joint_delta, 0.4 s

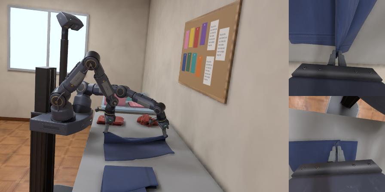R joints -8 41 9 119 -28 36 16, 346 -83 114, -16 12 -98, -43 89 18, 5. L joints -13 90 -14 19 -27 67 46, 740 112 79, 24 27 -93, -45 88 14, 8. Torso joints 585. Base. Camera 802 -1628 642, -14 98 -16, 98 15 10

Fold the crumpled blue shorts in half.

R498500500501500500502502 L500497500506500496501497 B515456520
